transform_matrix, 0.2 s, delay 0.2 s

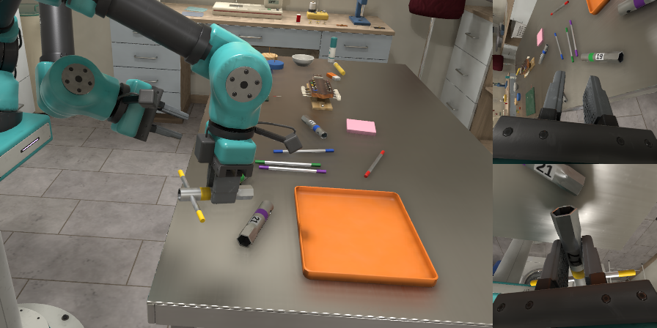R 734 -262 108, -10 -6 -99, 47 -88 0, 20. L 623 -132 155, 78 44 -44, -21 -49 -85, 26. Camera 847 -890 497, -10 88 -47, 99 15 6
right matrix: 0.877 0.470 -0.099 0.734 0.467 -0.883 -0.057 -0.262 -0.114 0.003 -0.993 0.108; gripper: 0.020
left matrix: 0.588 -0.207 0.782 0.623 -0.754 -0.489 0.438 -0.132 0.292 -0.847 -0.444 0.155; gripper: 0.026

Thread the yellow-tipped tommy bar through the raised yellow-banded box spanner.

right matrix: 0.814 0.581 -0.004 0.741 0.581 -0.814 -0.012 -0.326 -0.011 0.007 -1.000 0.051; gripper: 0.000
left matrix: 0.755 0.183 0.630 0.644 -0.251 -0.807 0.535 -0.099 0.606 -0.562 -0.563 0.136
